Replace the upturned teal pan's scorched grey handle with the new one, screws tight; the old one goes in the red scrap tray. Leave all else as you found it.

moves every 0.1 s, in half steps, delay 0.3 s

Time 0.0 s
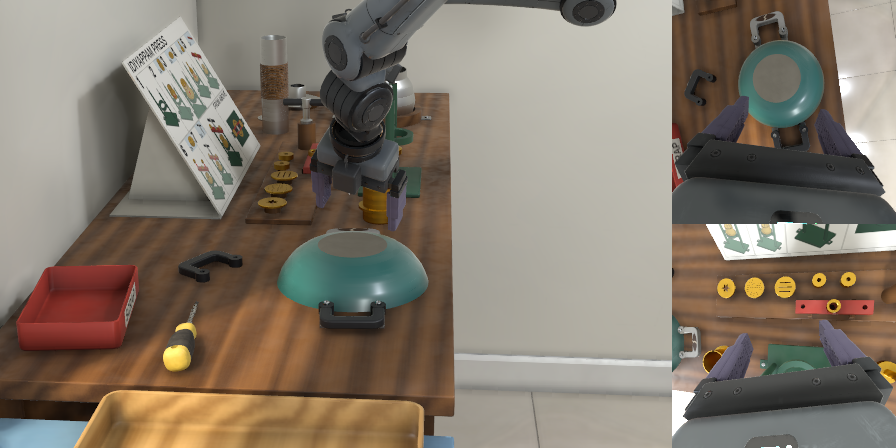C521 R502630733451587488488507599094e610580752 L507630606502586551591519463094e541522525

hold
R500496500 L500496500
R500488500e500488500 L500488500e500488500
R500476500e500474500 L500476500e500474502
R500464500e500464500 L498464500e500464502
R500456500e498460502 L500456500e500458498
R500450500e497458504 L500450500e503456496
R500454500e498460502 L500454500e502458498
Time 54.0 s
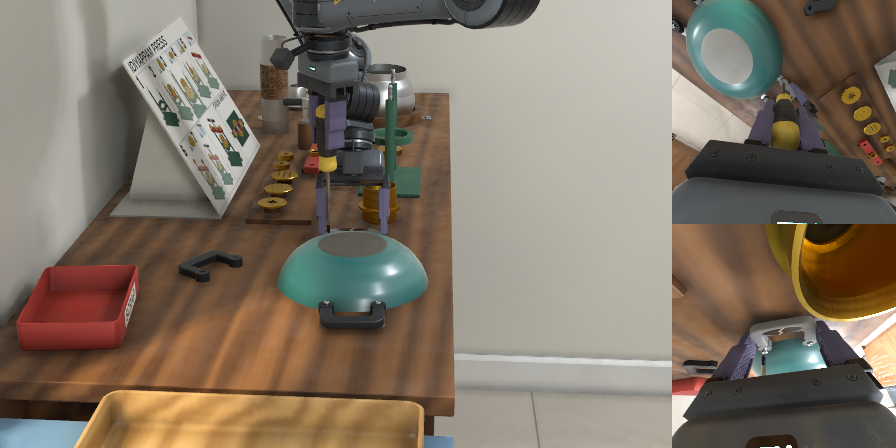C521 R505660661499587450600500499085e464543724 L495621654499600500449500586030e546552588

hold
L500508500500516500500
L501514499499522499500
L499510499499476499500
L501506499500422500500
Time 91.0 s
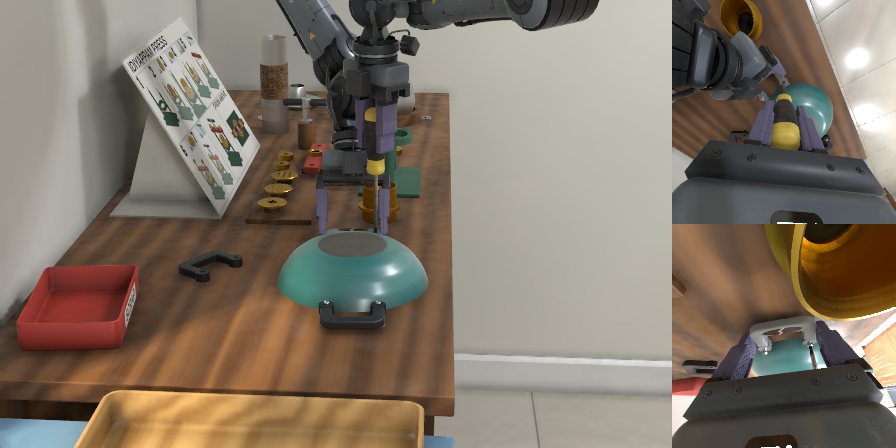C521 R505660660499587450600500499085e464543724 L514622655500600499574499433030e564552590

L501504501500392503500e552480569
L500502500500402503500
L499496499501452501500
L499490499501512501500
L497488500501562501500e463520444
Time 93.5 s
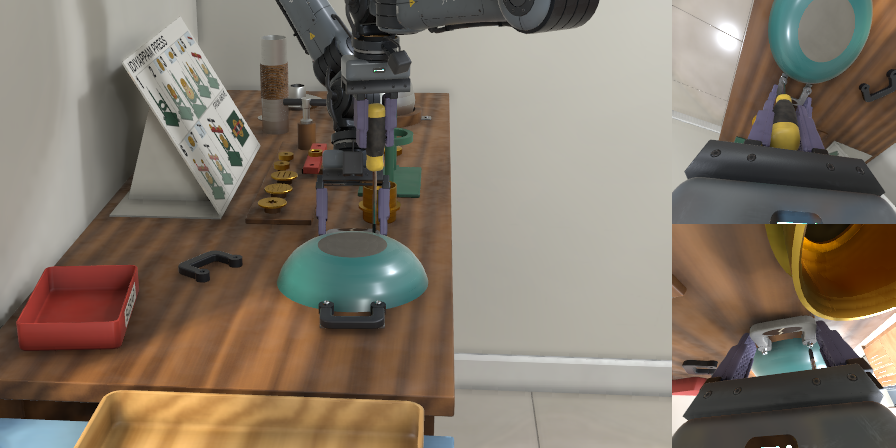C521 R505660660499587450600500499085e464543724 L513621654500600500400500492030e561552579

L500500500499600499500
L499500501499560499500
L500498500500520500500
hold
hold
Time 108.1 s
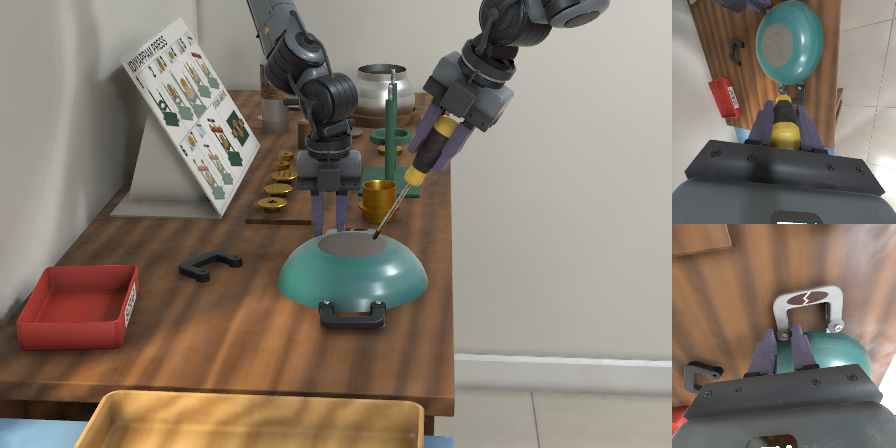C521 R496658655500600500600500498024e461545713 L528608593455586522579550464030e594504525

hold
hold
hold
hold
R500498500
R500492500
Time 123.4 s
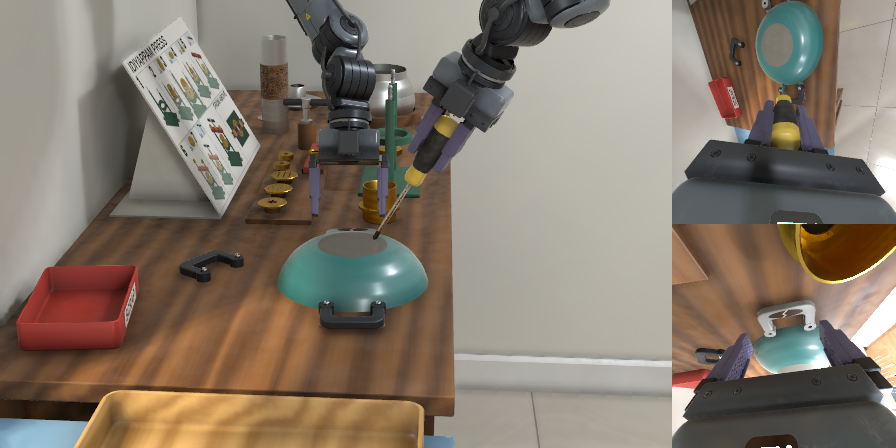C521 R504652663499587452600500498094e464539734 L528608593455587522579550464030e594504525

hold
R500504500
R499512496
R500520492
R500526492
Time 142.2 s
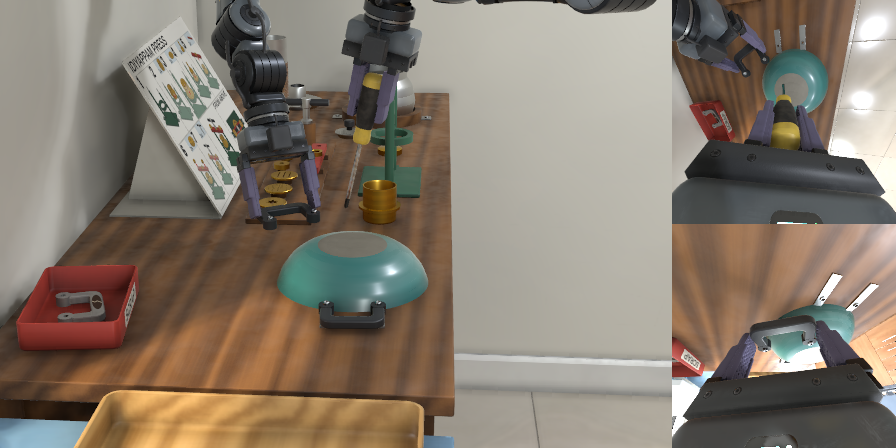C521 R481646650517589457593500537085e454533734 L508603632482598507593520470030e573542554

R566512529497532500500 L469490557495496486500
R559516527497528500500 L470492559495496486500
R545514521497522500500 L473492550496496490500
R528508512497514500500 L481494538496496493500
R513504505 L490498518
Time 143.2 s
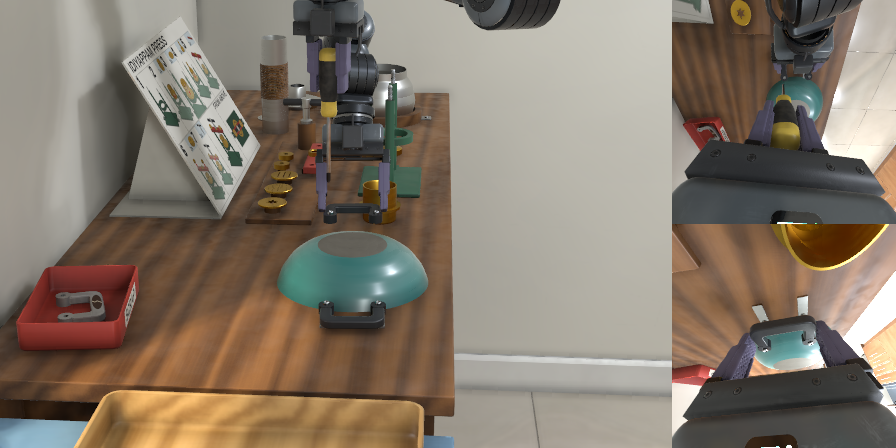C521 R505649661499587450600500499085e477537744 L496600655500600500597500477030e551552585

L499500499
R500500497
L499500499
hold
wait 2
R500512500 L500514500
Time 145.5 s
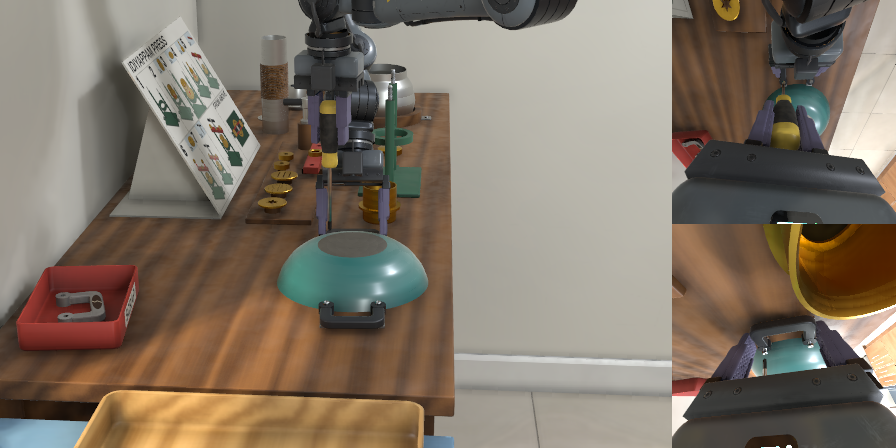C521 R505660660499587450600500498085e481541737 L496620655500600500597500477030e558552591

L501506499501576501500
L503506497501600501500
L501504499501604501500
L499504499501606501500
L499504499501606501500
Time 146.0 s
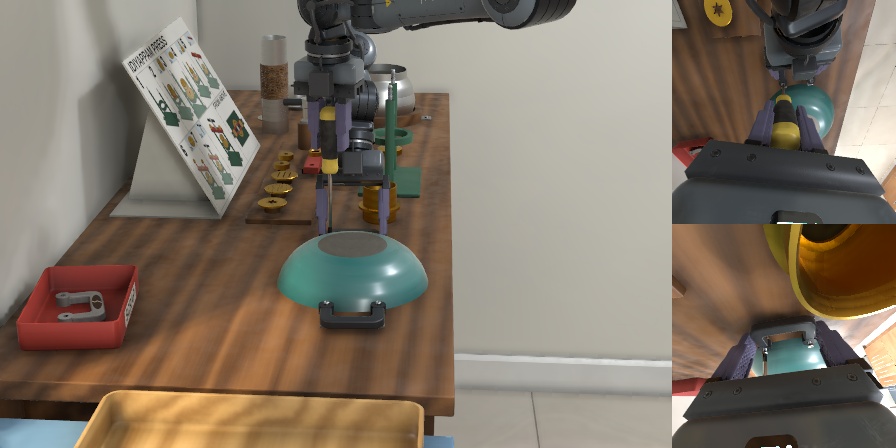C521 R505660660499587450600500498085e481541737 L497622655501600500591500460030e558552591

L499504499501604501500
L499504499501604501500
L499504499501604501500
L499504499501606501500
L499504499499606501500
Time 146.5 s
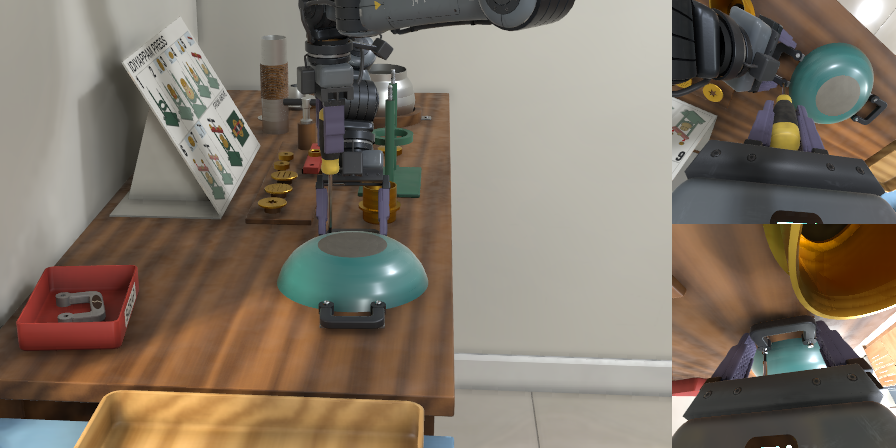C521 R505660660499587450600500498085e481541738 L496622655501600500516500401030e556553589

L499504501499606501500
L497504500501604501500e459498495
L497504500501606501500
L497504500501606501500
L499504501500604503500
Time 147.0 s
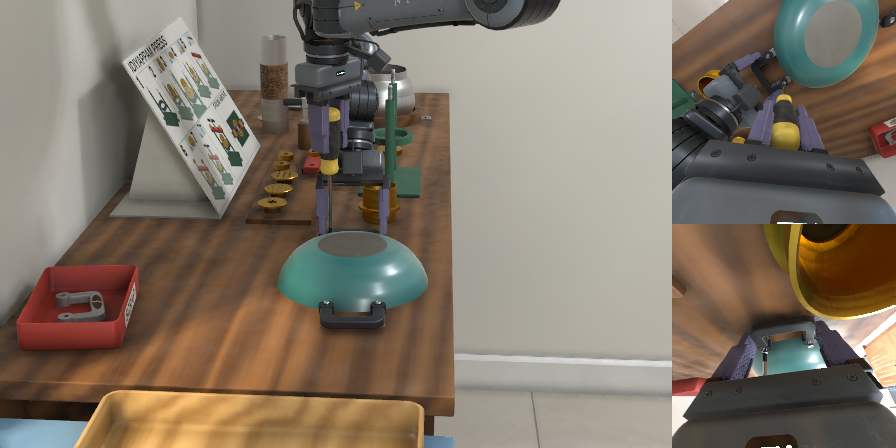C521 R505660660499587450600500498085e481541737 L496622655501600499426501433030e552552589

L499504501500604503500
L499504501501604501500
L499504501501606501500
L499502501501606501500
L500502500503604500500
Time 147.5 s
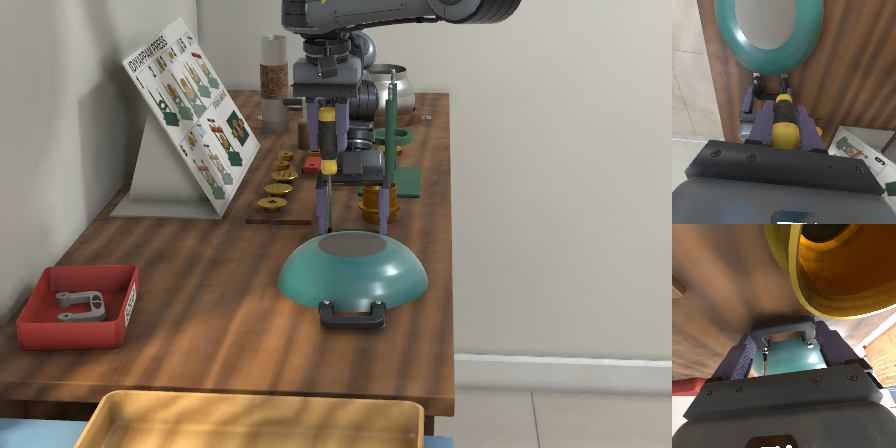C521 R505660660499587450600500498085e481541737 L496622655501600499403501525030e539551589

L500502500503604500500
L501502501501606501500
L501502501501606501500
L501502501501604501500
L503502500501604501500
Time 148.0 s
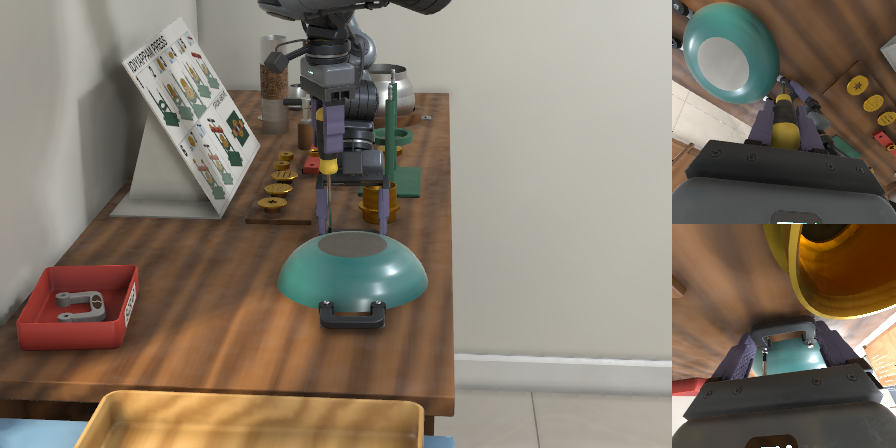C521 R505660660499587450600500498085e481541738 L496622655501600499468501595030e521545585

L503502500501604501500
L501502499501604501500
L501502499500604500500
L500502500500594500500
L500496500500544500500
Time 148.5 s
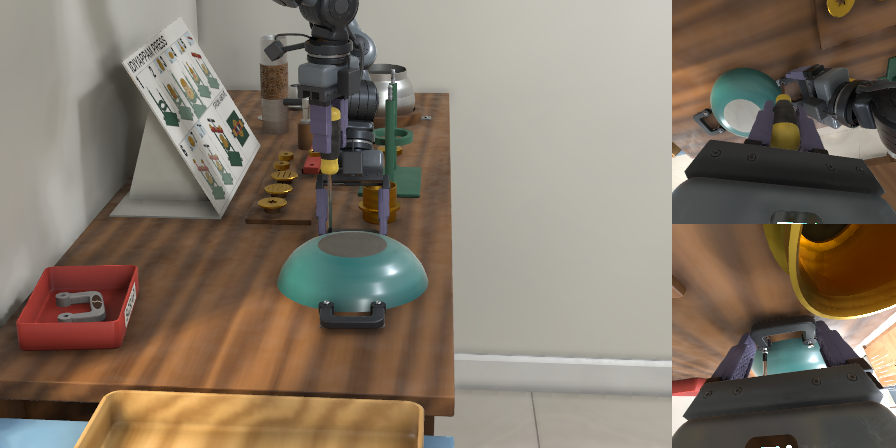C521 R505660660499587450600500498085e481541737 L496622655500600500563500578030e506536583

L499488501500484503500
L499488501500436503500e530526491
L500496500500406500500
L501502499500392500500
L500500500500392500500
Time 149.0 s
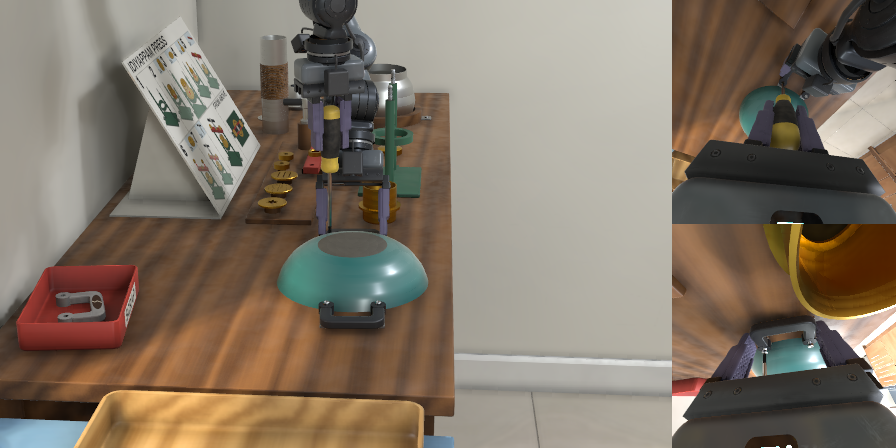C521 R505660660499587450600500498085e481541738 L496621655500600500594500535030e498530584

L500500500500392500500
L500500500500392500500
L501500499500392500500
L500500500500390500500e560530512
L500500500499390501500
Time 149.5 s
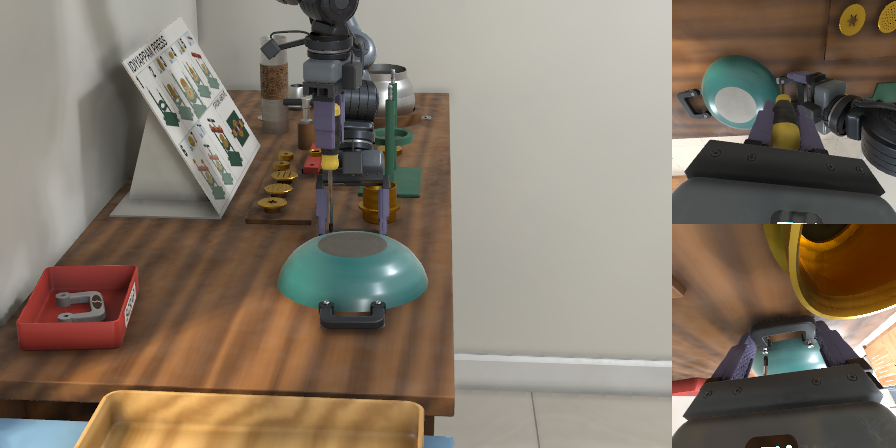C521 R505660660499587450600500498085e481541738 L496621655500600500523500597030e511540583

L500500500499392501500
L500500500500392500500e587530522
L500500500500392500500e604530523
L504502499500392500500
L500500497499392501500
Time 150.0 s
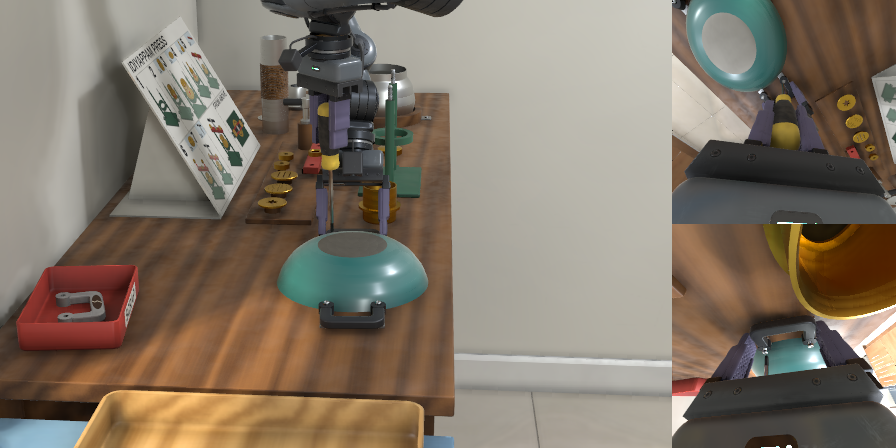C521 R505660660499587450600500498085e481541737 L496621655500600500427500568030e527548586

L499498499500392503500
L499498501501394501500
L500500500500392500500
L500498500500392500500
L500498500501394501500
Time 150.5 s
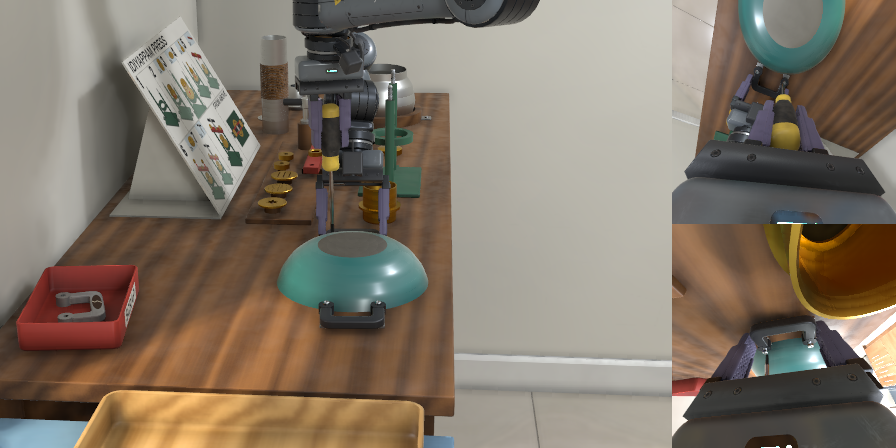C521 R505660660499587450600500498085e481541737 L496621655500600499404500471030e547552590

L500500500500392503500
L501500501499392501500
L500500500500400500500
L500500500500440500500
L500500500500480500500
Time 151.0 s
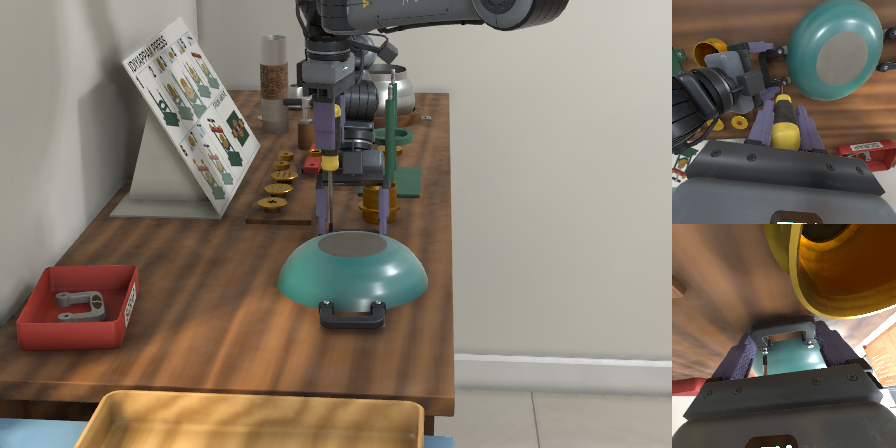C521 R505660660499587450600500498085e481541737 L496621655500600500477500403030e555553588

hold
hold
L501502499
L502506496501498501500
L500510497501484501500
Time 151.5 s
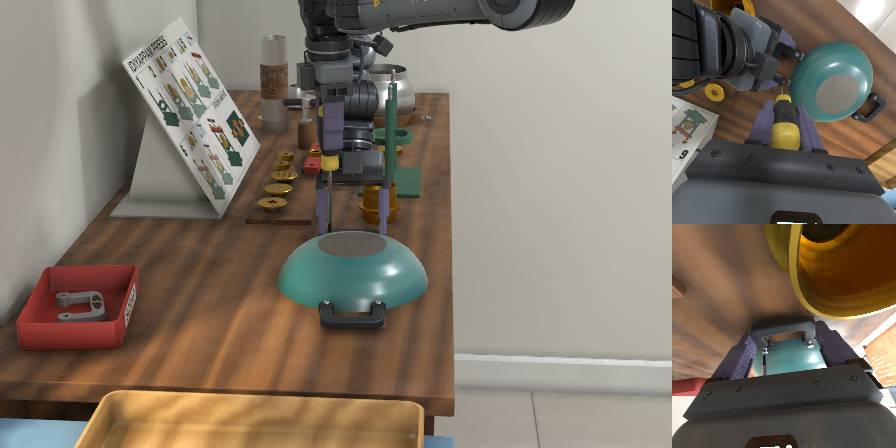C521 R505660660499587450600500498085e481541737 L496621655500600500525500403030e557553589

L500510500500480500500
L500506500500524500500
L499506499500578500500
L500506500500602500500
L500506500500606500500
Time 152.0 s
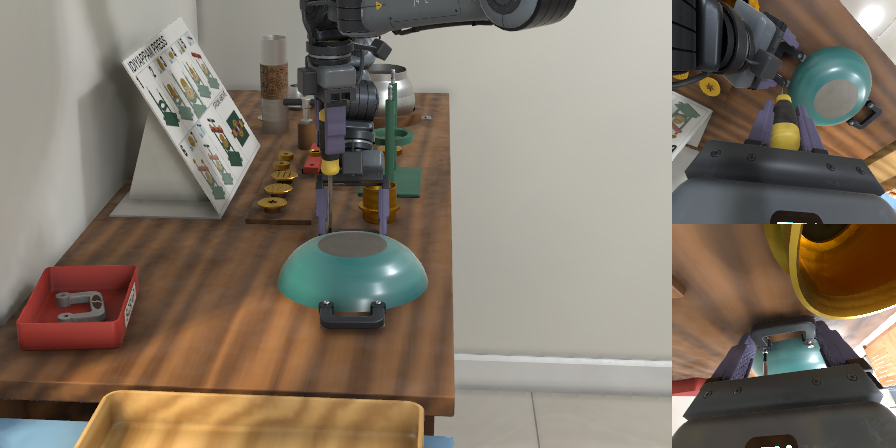C521 R505660660499587450600500498085e481541737 L496623654500600500530500405030e557552588

L500506497500608500500
L501506499501608501500e465500495
L500506500500608500500
L499506501499608501500
L500506500500608503500
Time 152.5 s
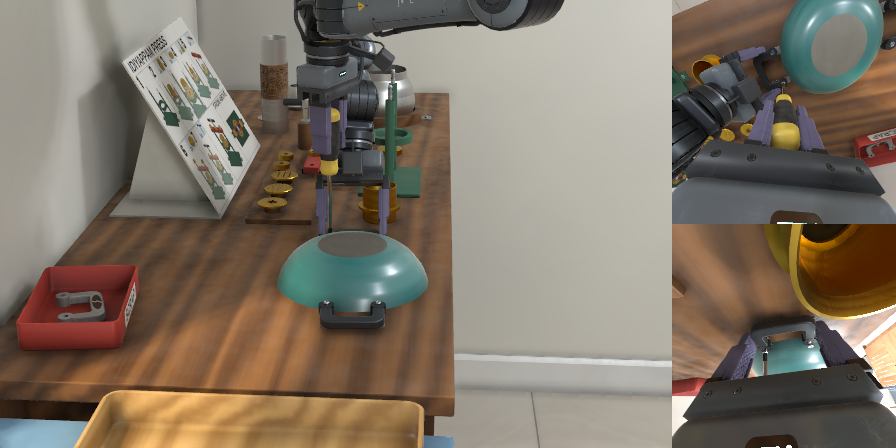C521 R505660660499587450600500498085e481541737 L496623654501600500440501420030e553552588

L499506499501608501500
L499506499501610501500
L500506500500608503500
L500504500500608503500
L500504500501608501500
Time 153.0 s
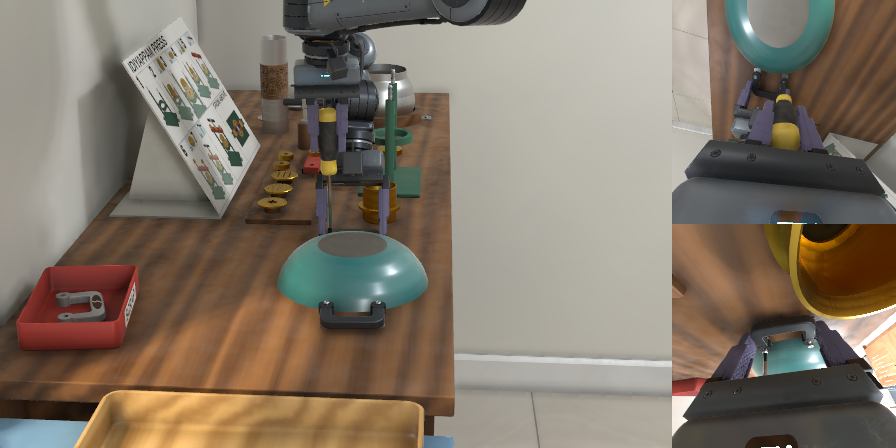C521 R505660660499587450600500498085e481542738 L496623655501600500400501509030e542552589

L500504500501608501500
L500504500500608500500
L500504500500608500500
L503504500501608501500
L503504500501608501500
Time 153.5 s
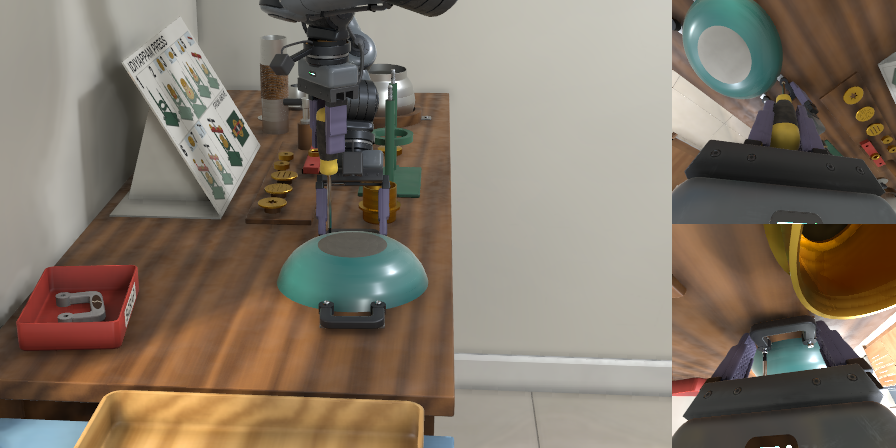C521 R505660660499587450600500498085e481542738 L496623655500600500456501590030e524547585

L503504500500608500500
L503504500500608500500
L501504499501608501500
L503504497501608501500
L501504499500598500500
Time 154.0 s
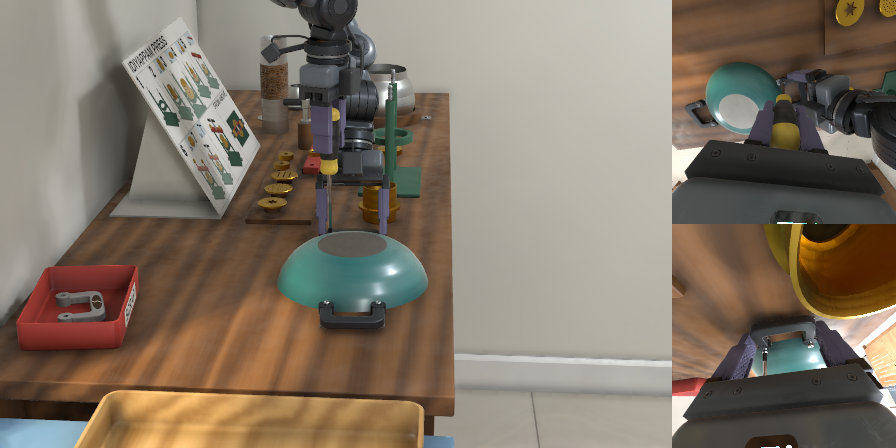C521 R505660660499587450600500498085e481542738 L496623655500600499553500585030e507538584

L501498499499548501500
L500490497500486500500
L500490497500436500500
L500496500500406500500e543534493
L501500501500394500500
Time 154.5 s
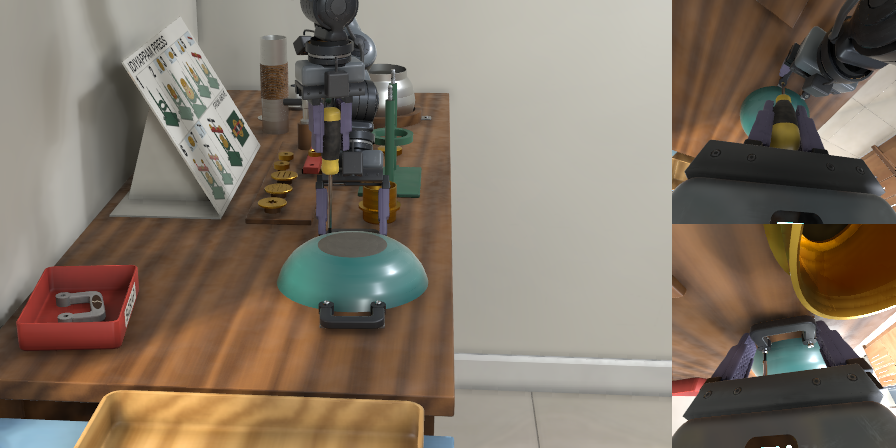C521 R505660660499587450600500498085e481542738 L497622655500600500595500531030e497529585

L500500497499392501500
L499500499499392501500
L500500500500392500500
L501500499500392500500
L500500500500392500500e559532510
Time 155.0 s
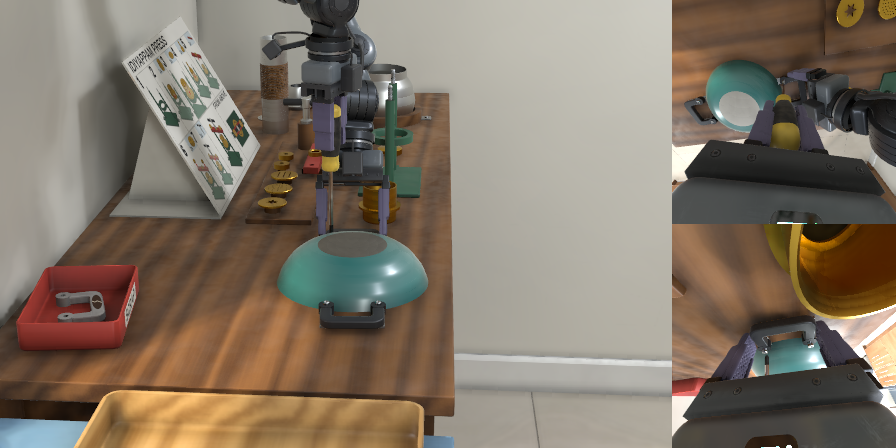C521 R505660660499587450600500498085e481541738 L496621655500600500532500595030e507537583

L500500500500392500500
L501500499500392500500
L500500500499392501500e579528519
L500500503499392501500e602530527
L503502500500392500500
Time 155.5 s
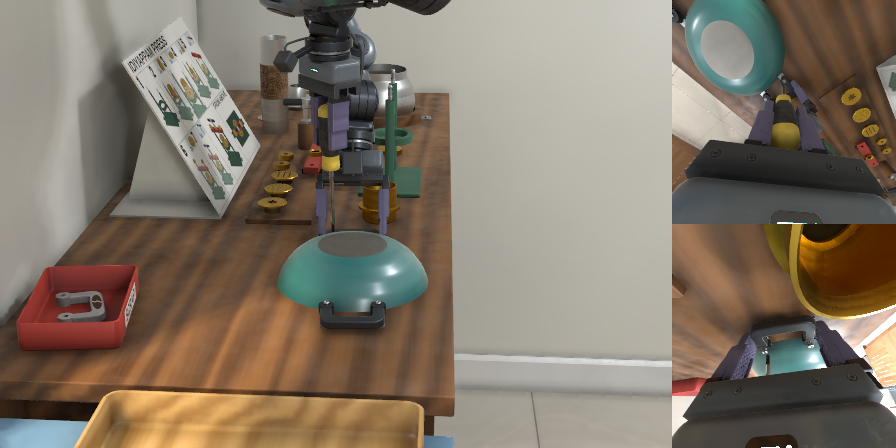C521 R505660660499587450600500498085e481541738 L496621655501600500435500576030e522546585

L503500497500392500500
L499498499500394503500
L499498501501394501500
L500500500500392500500
L499500501500392500500
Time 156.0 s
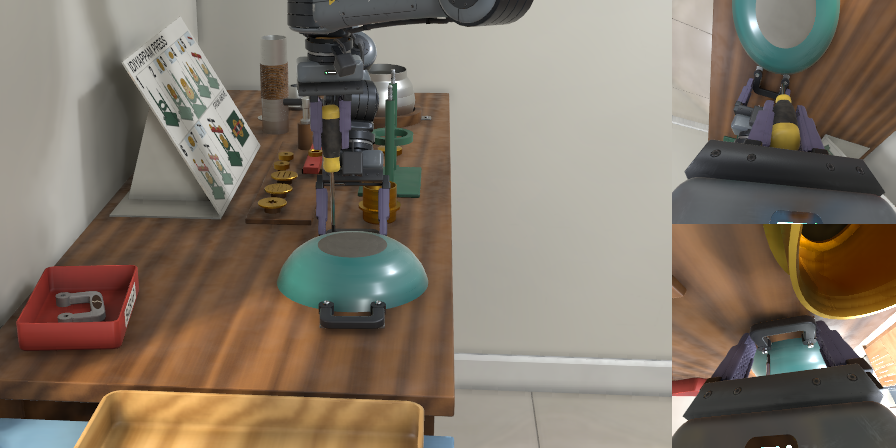C521 R505660660499587450600500498085e481541738 L497621654501600500402501482030e544552589

L500500500499392501500
L499498499499392501500
L500498500501394501500
L500500500501400501500
L501500499500438500500
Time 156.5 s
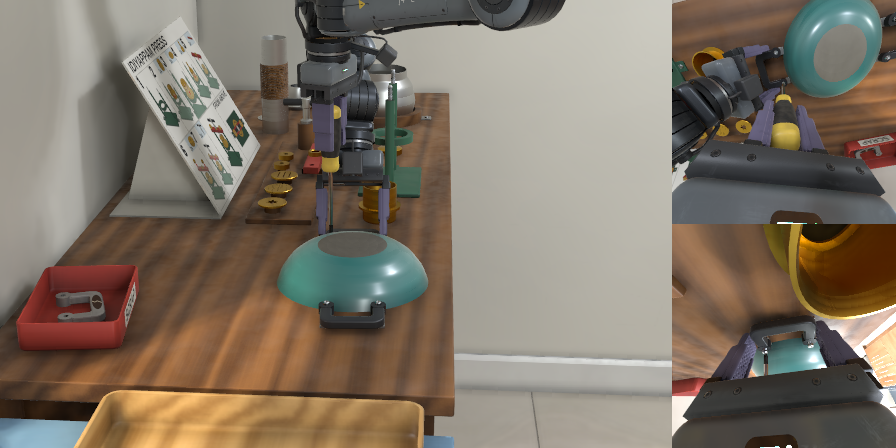C521 R505660660499587450600500498085e481541737 L497621654501600500467500406030e553553588

L500500500
hold
hold
L499500501
L499504501500496500500
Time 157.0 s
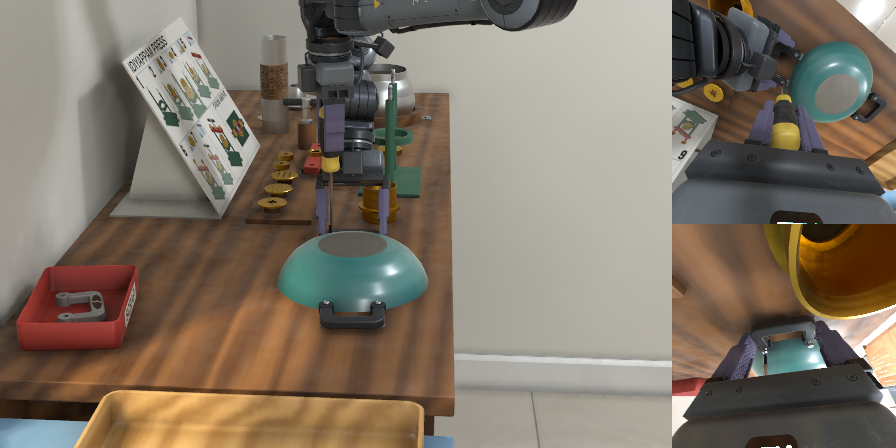C521 R505660660499587450600500498085e481541737 L497621654500600500524500403030e557553588

L500508500499484501500
L500510500499480501500
L500508500500524500500
L499506499500578500500
L499506499501602501500
L499506499501606501500
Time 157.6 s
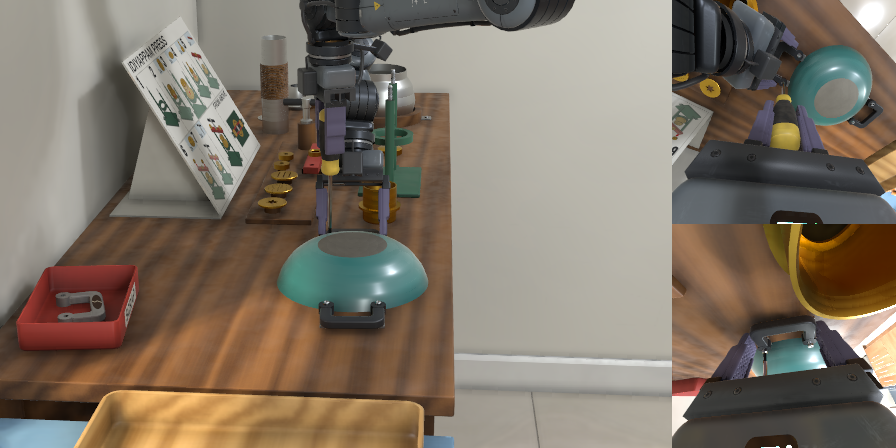C521 R505660660499587450600500498085e481541737 L496623654500600500533500406030e556553588

L499506499500608500500
L500506500499608501500e462498497
L500506500500608503500
L499506499500610503500
L497506500500608503500
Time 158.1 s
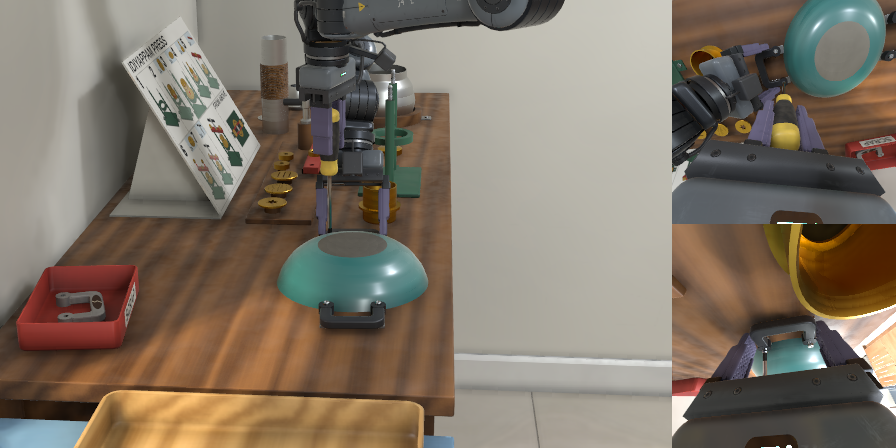C521 R505660660499587450600500498085e481541737 L496623654501600501448501414030e553552588

L499506501500608503500
L499506501500608503500
L500504500500608503500
L499504499501608501500
L499504499501608501500
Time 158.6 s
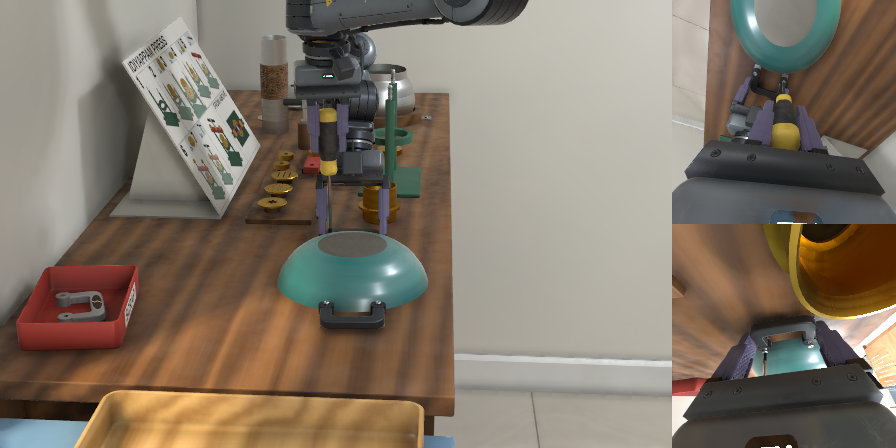C521 R505660660499587450600500498085e481541738 L496623655501600500400501499030e541551589

L500504500501608501500
L500504500501608501500
L501504501501608501500
L503504500500608503500
L503504500500608503500
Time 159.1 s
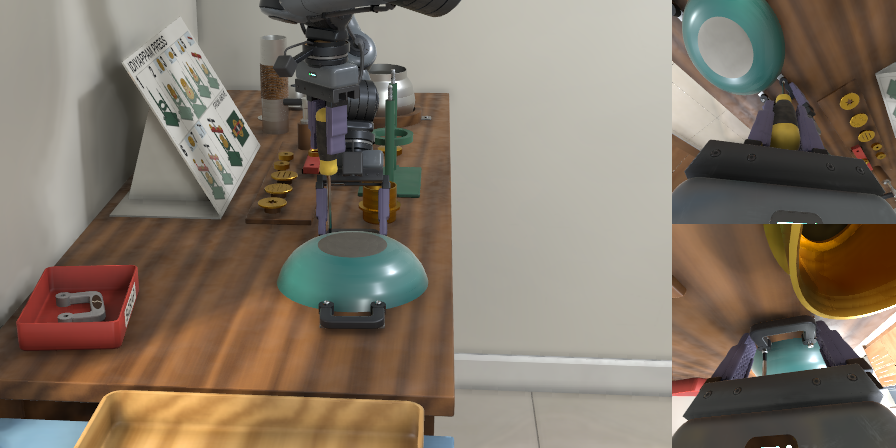C521 R505660660499587450600500498085e481541738 L496623655501600500447500585030e523546585

L501504499500608500500
L501504499500608500500
L501504499500608503500
L503504497500608503500
L500504497500598500500
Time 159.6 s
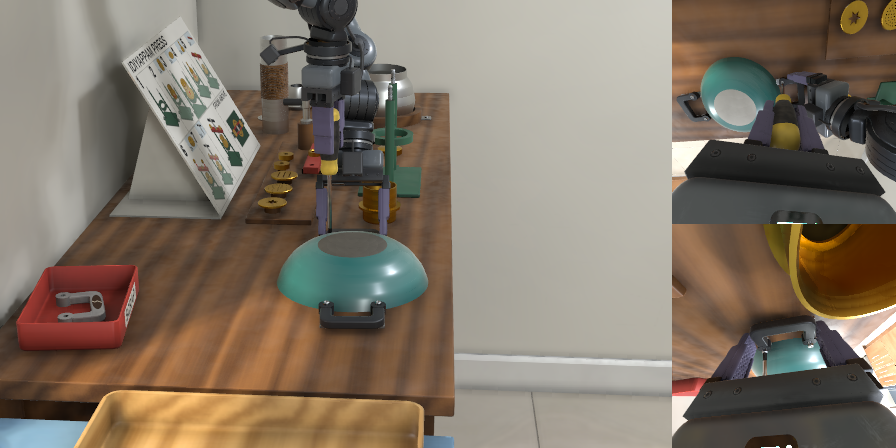C521 R505660660499587450600500498085e481541738 L496623655501600500544500590030e506537584

L499498496500546500500
L500490497500488503500
L500490500500438503500
L500496500500406500500
L501500499499394499500
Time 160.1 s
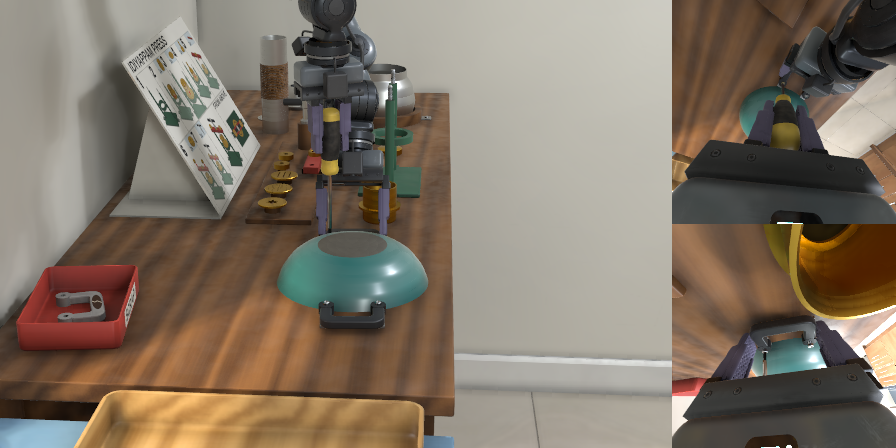C521 R505660660499587450600500498085e481541737 L496623655501600500596499529030e496528585

L500500497500392500500e551538499
L500500500500392500500
L501502499500392500500
L500500500499392501500
L500500500499392501500
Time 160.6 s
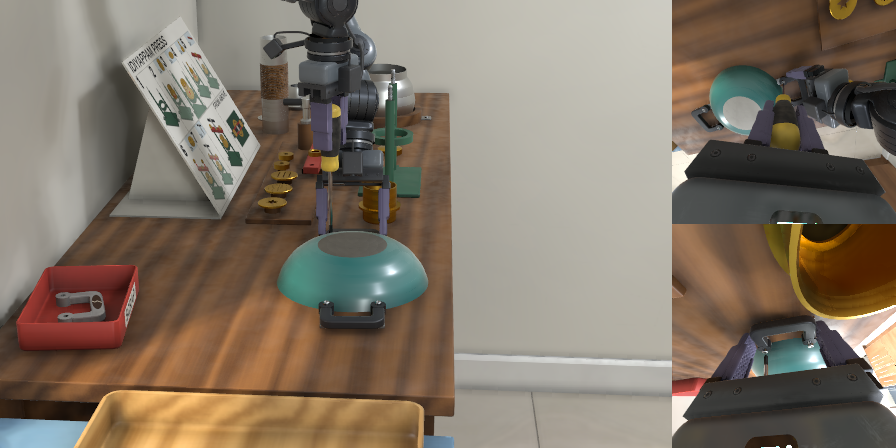C521 R505660660499587450600500498085e481541737 L496621655500600500542500591030e506536583

L500500500500392500500
L500500500500392500500
L500500500500392500500e570528516
L500500500500392500500e590530520
L501500499500392500500
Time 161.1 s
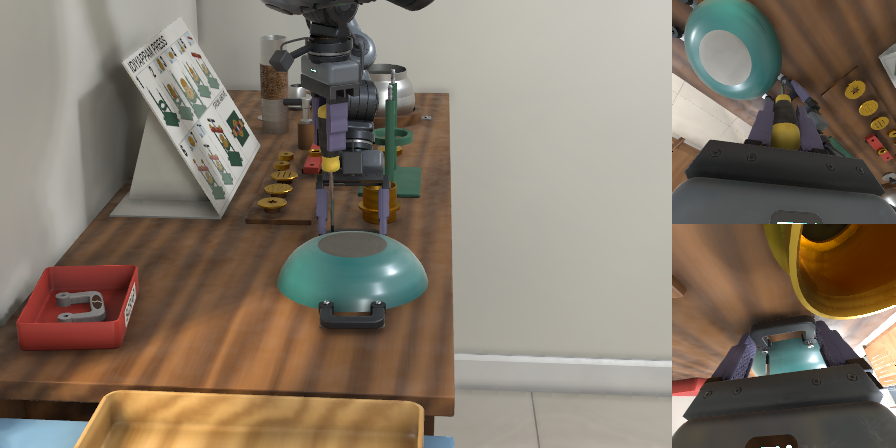C521 R505660660499587450600500498085e481541738 L496621655500600500443500582030e520545584

L501500499499392501500
L497498500500392503500
L500500500501390501500
L500500500501392501500
L500500500500394500500
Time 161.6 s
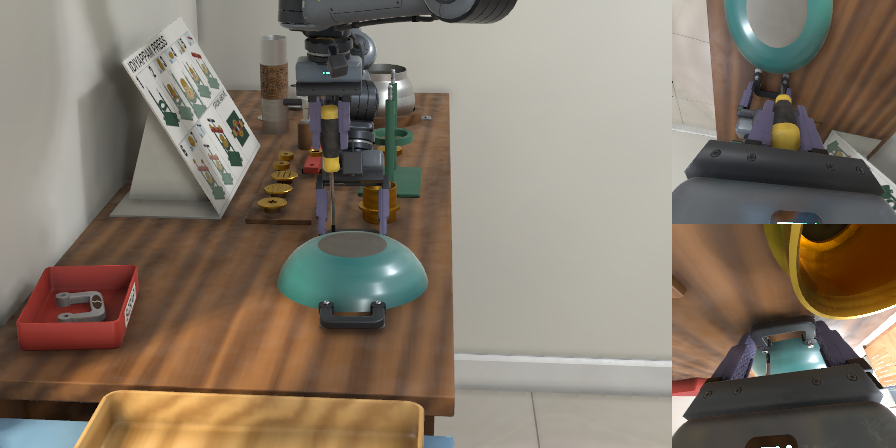C521 R505660660499587450600500498085e481541737 L496622655501600500400501493030e541551589

L500498500500394500500
L500498500500392500500
L500498500500392503500
L500500500500400503500
L499500499500440500500
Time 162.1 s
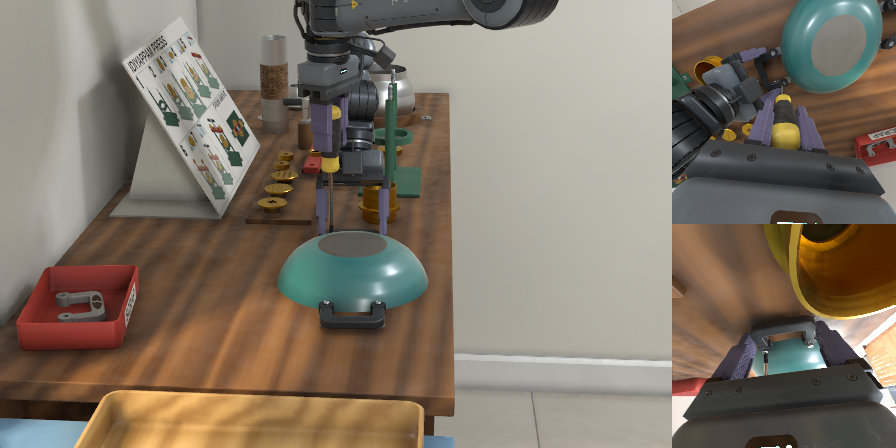C521 R505660660499587450600500498085e481541737 L496622654501600500457501410030e552552589

L500500500500480500500
hold
hold
L499502499
L499504499501498499500
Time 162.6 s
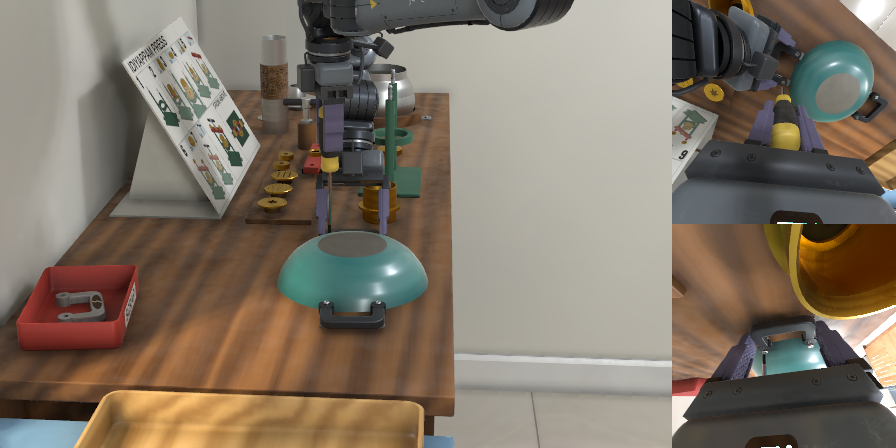C521 R505660660499587450600500498085e481541737 L496622654500600500525500403030e556552588

L500508500501484499500
L501510501500480500500
L500508500500524500500
L499506499500578500500
L499506499500602500500
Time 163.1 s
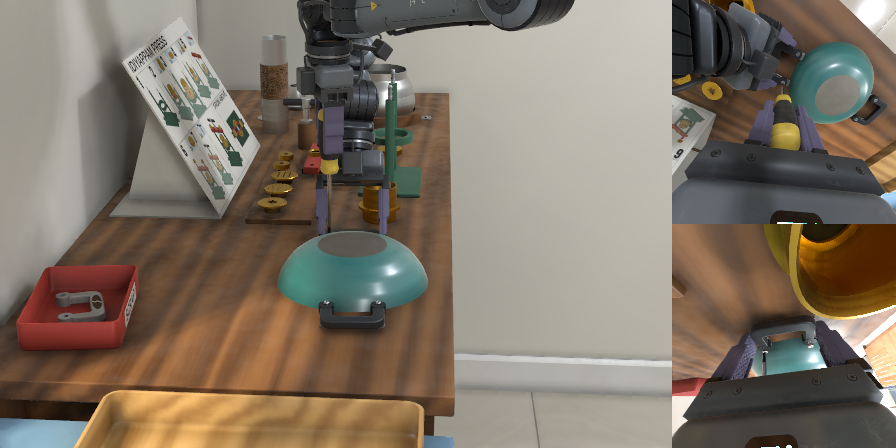C521 R505660660499587450600500498085e481541737 L496623654500600501530500404030e556552588

L499506499500608500500
L500506500499608501500e462500495
L500506500500608503500
L499506499500608503500
L499506499500608503500
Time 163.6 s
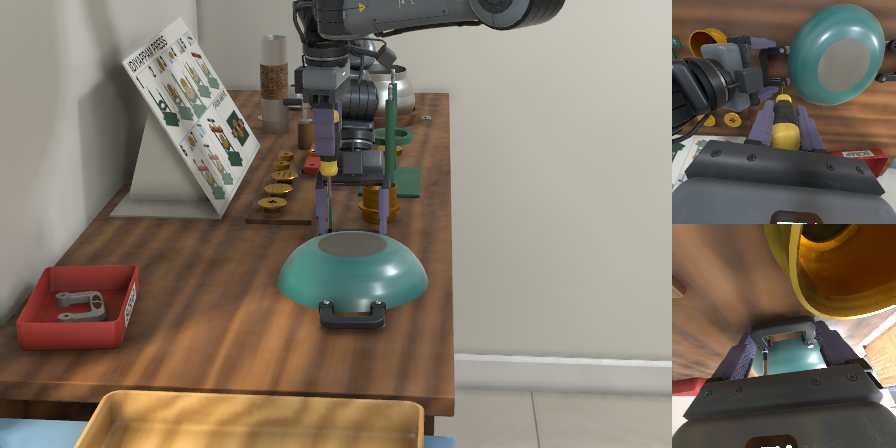C521 R505660660499587450600500498085e481541737 L496623654501600501466501406030e553552589

L499506499500608503500e437490488
L500506500500608503500
L500506500500608503500
L499506499500608503500
L499506499500608503500
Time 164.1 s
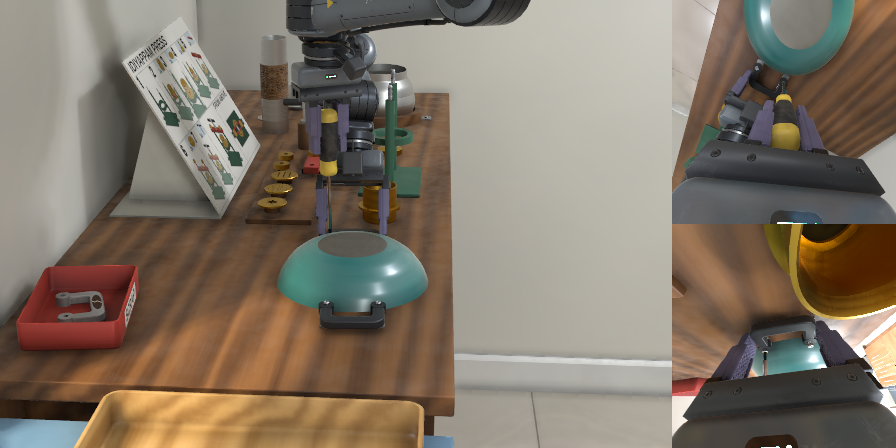C521 R505660660499587450600500498085e481541738 L496623654501600500402501479030e541552589

L499506499500608503500
L500506500501608501500
L501506499500608500500
L501506499500608503500
L503506497500608503500
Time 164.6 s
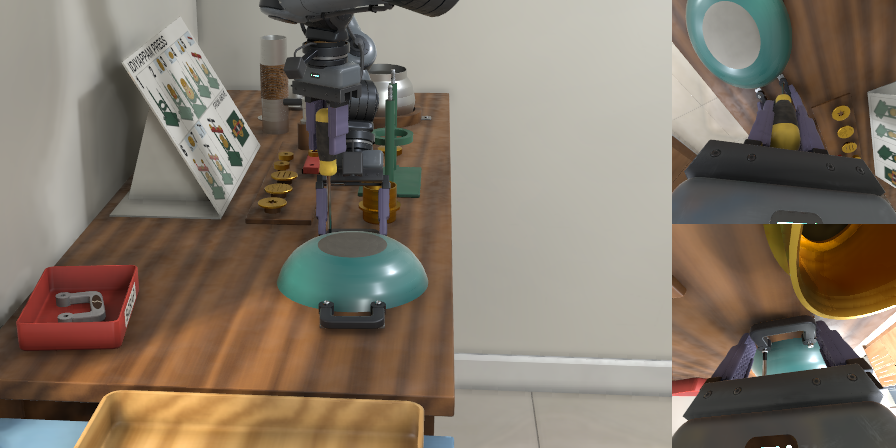C521 R505660660499587450600500498085e481541738 L495623655500600500431500573030e522546585

L503506497499608501500
L501506499499608501500
L502506496499606501500
L502506496500608503500
L502506496500608503500e466470507
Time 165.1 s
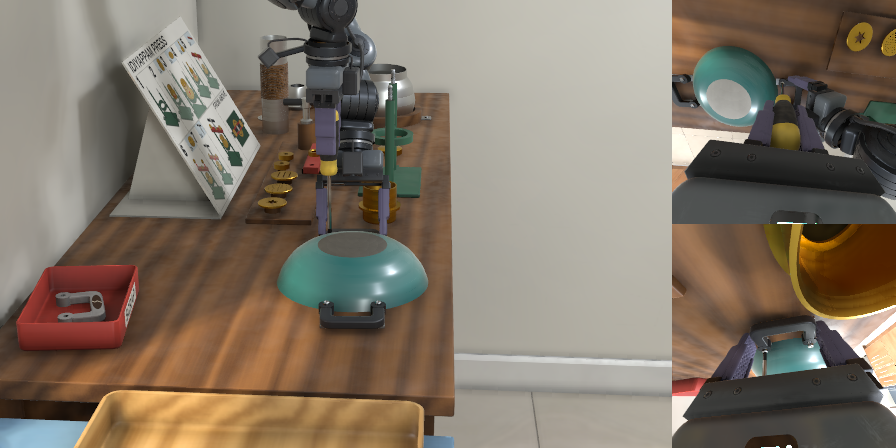C521 R505660660499587450600500498085e481542738 L496623656500600500526500597030e506537583

L502504496499598501500e484486504
L499498496499546501500
L499490496499486501500
L499490499499438501500
L500496500499406501500
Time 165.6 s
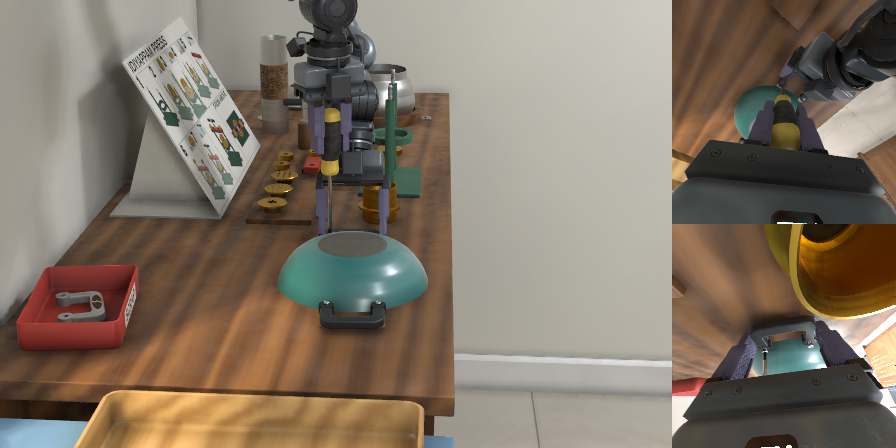C521 R505660660499587450600500498085e481542738 L496623655500600501595499532030e496529585

L501500499500394500500
L501502499500392500500
L500502500500392500500
L500500500500392500500
L501500499499392501500
